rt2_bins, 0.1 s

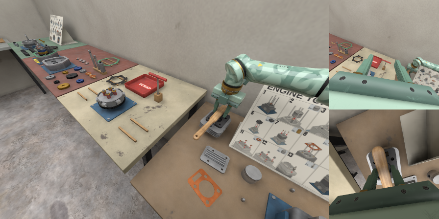R 640 -254 111, 3 -1 -100, -70 -71 -1, 37. L 497 238 536, 88 -40 -26, -41 -91 0, 60. Base. Head 0 41. Camera 232 0 495, 74 0 -67, 0 -100 0

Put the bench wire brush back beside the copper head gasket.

0 128 128 128 128 128 128 220 128 128 128 128 128 128 117 128 128 128 128 128
